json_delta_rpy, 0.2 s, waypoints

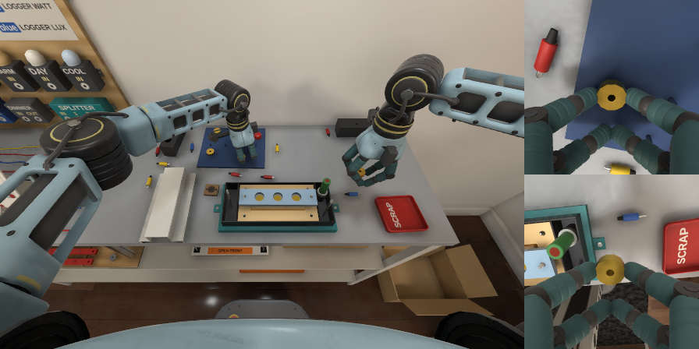R 406 -231 952, -11 1 -99, -9 -100 0, 20, tips 19 -19 131, 19 17 130, -19 6 127, -19 -7 127. L 578 50 824, 3 -10 -99, 96 26 0, 20, tips 18 18 130, 19 -18 130, -19 -6 127, -19 7 127. Base. Head 0 55. Camera 126 -1 1363, 57 0 -82, 0 -100 0

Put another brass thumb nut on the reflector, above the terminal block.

{"right": {"position": {"x": -1.9, "y": 6.6, "z": 3.8}, "grip": 0.04, "thumb": {"thumb_x": 0.0, "thumb_y": 9.8, "thumb_z": -2.9}, "index": {"index_x": 0.0, "index_y": -16.4, "index_z": -6.7}, "middle": {"middle_x": 0.0, "middle_y": -3.2, "middle_z": -1.3}, "ring": {"ring_x": 0.0, "ring_y": 2.5, "ring_z": -1.7}}, "left": {"position": {"x": 0.3, "y": 0.1, "z": 5.3}, "rotation": {"roll": -0.1, "pitch": 0.0, "yaw": 0.0}, "grip": 0.04, "thumb": {"thumb_x": 0.0, "thumb_y": -9.5, "thumb_z": -2.9}, "index": {"index_x": 0.0, "index_y": 14.9, "index_z": -4.9}, "middle": {"middle_x": 0.0, "middle_y": 3.9, "middle_z": -1.8}, "ring": {"ring_x": 0.0, "ring_y": -3.1, "ring_z": -1.0}}}
